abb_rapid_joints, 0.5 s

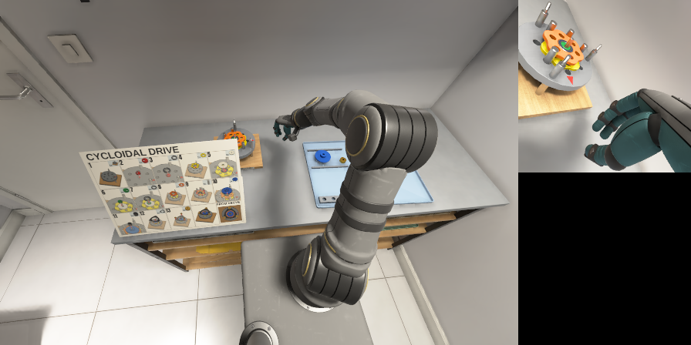R joints 23 23 17 107 46 26 -80, 537 11 125, 5 1 -100, 84 54 5, 16, tips 13 25 104, 20 53 105, 6 54 105. Torso joints 531. Base. Head -6 57. Camera 10 151 690, 55 -6 -83, -10 -99 0
MoveAbsJ [23.5,23.3,16.9,107.5,45.6,26.3,-80.0], vmax, fine, tool0;
g_MoveTo 16.0;
Set_thumb [12.9,25.0,104.4];
Set_index [20.3,53.3,105.0];
Set_middle [5.8,53.9,105.1];
Set_torso [530.8];
Set_base [0.0,0.0,0.0];
Set_head [-5.9,56.6];

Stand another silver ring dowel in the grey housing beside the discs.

MoveAbsJ [42.2,13.2,15.9,124.9,60.0,26.8,-98.0], vmax, fine, tool0;
g_MoveTo 16.2;
Set_thumb [13.2,25.4,104.5];
Set_index [20.3,53.2,105.0];
Set_middle [5.8,54.0,105.1];
Set_base [0.1,0.2,0.0];
